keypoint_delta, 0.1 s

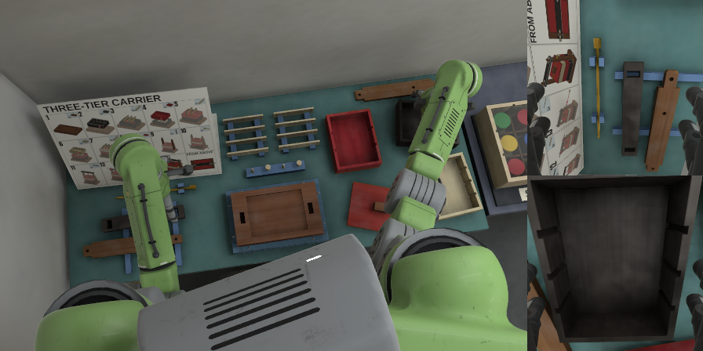R 419 1195 476, 0 100 0, -5 0 -100, 126, tips 18 -80 144, 18 79 144, -18 79 144, -18 -79 144. L -247 1090 263, 0 100 0, 15 0 -99, 126, tips 18 74 147, 18 -74 147, -18 -74 147, -18 74 147. Base. Camera 1235, -1 96 26, 100 1 0

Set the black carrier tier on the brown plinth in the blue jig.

R500508500500499501500501501t500510503i500495503m500494502r500505502 L500500500i500500500m500500500 B500500500
